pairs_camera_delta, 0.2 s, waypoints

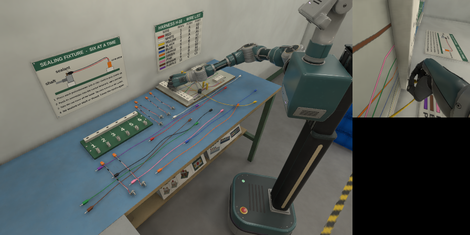R -42 -217 1427, -61 -2 79, -75 36 -56, 0, tips 18 42 106, 19 52 107, 7 45 63, -10 42 56, -22 41 51. Base. Camera 1608, -1 -76 -65

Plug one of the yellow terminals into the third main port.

position x=+0 y=-4 z=-3 rotation rx=-0.1 ry=-0.8 rz=-0.3 grip=+1 thumb thumb_x=+0 thumb_y=-10 thumb_z=+2 index index_x=-1 index_y=+11 index_z=+1 middle middle_x=-1 middle_y=-1 middle_z=+10 ring ring_x=+0 ring_y=-3 ring_z=+7 little little_x=+1 little_y=-2 little_z=+5 | base forward=+0 left=+1 turn_left=+0.0
